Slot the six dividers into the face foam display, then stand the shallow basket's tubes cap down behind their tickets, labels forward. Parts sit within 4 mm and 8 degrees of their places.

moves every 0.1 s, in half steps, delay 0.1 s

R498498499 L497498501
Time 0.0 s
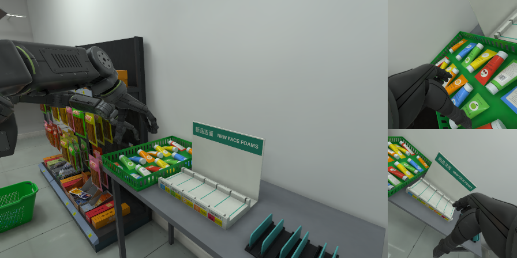C517 R461547392500600500575500566081t513490603i518589604m503590605r489590602l476588586e429507302 L417595507500600500425500434081t513510603i518411604m503410605r489410602l476412586e327543516

hold
Li501500500r500509501l500502501
R496500499 Lm501500500r500536496l502520506
Li502500500m502500500r502554473l505545497
Lr502544457l506551473
Lr502520462l503532461
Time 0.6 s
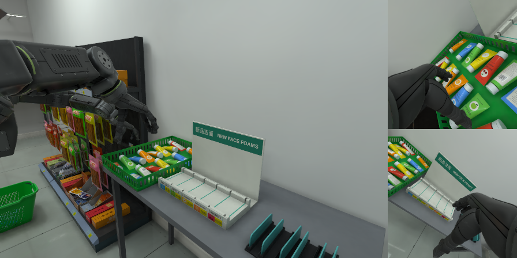C517 R461547392500600500575500566081t513490603i518589604m503590605r489590602l476588586e429507302 L417595508500600500425500434081t513510603i519411604m504410605r489447596l478435591e327543516

L498500499l502510471
Ll500500486
Lr500499496
Lr500500498l500500498
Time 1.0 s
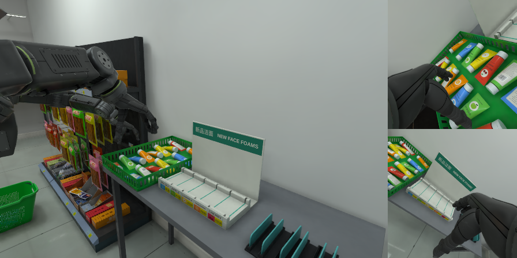C517 R461548392500600500575500566081t513490603i518589604m503590605r489590602l476588586e429507302 L417595508500600500425500434081t513511603i520411604m505411605r491467559l482468553e327543516

Ri501500500r500491501l500498501 Ll500500499
Rm501500500r500464495l502480506 Lr500500499
Ri502500500m502500500r502446473l505455497
Rr502457456l506449473
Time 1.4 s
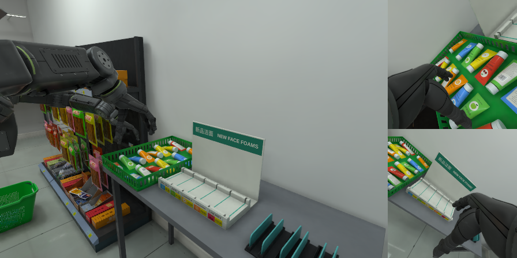C517 R461548392500600500575500566081t513490603i519589604m504590605r489565601l478575591e429507302 L417595508500600500425500434081t513511603i520411604m505411605r491467556l482468551e327543516

Rl503468461
Rl502490471
Rl500500486
Rr500501496
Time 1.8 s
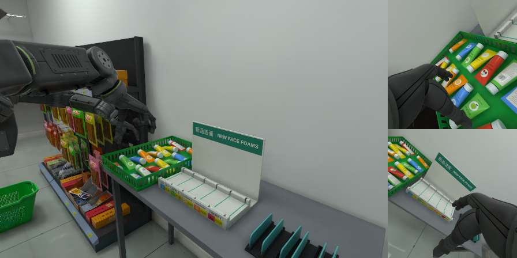C517 R461548392500600500575500566081t513489603i520589604m505590605r491533559l482532554e429507302 L417595508500600500425500434081t513511603i520411604m505411605r491467556l482468550e327543516

R498492499l500501497 L497492501
R498480499l500500499e503484502 L497480501e500482500
R498466499e502468501 L497466501e500466500
R496460499e502460501 L497460498e501460498
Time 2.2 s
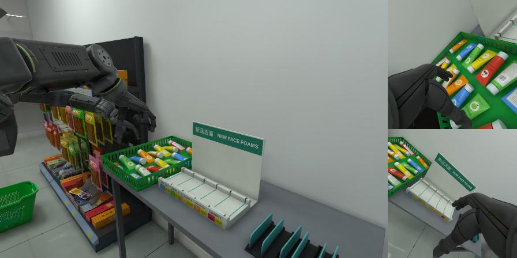C517 R461546392500600500575500566081t513489603i520589604m505590605r491534556l482533550e429507302 L417593508500600500425500434081t513511603i520411604m505411605r491467556l482468550e327542516

R496470499e502470501 L497470498e501470498
hold
hold
hold
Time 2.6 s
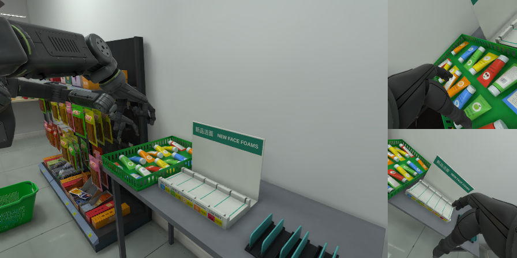C517 R461541392500600500575500566081t513489603i520589604m505590605r491534556l482532550e429501302 L417589507500600500425500434081t513511603i520411604m505411605r491467556l482468550e327537516

hold
B501496502
B504489505
B507480508
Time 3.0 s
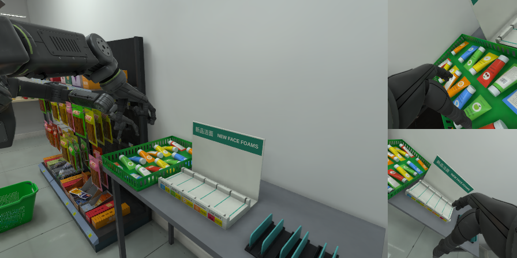C517 R461541393500600500575500567081t513489603i520589604m505590605r491534556l482532550e430501302 L417589507500600500425500433081t513511603i520411604m505411605r491467556l482468550e328537515

B510472511
B512464515
B515458518
B517452520
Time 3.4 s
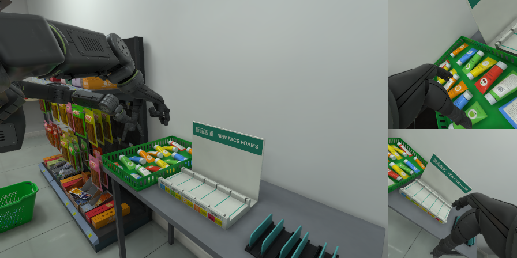C517 R476541390500600500572500570081t513489603i520589604m505590605r491534556l482532550e449501299 L427589503500600500429500430081t513511603i520411604m505411605r491467556l482468550e337537506

L498498499 B518447522
B520443524
B521441525
B522439526
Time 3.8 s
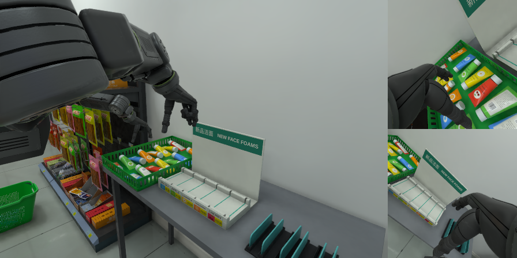C517 R496541388500600500567500574081t513489603i520589604m505590605r491534556l482532550e470501295 L439589497500600500433500426081t513511603i520411604m505411605r491467556l482468550e347537497

B523437527
B523437527
B522438526
B521441525
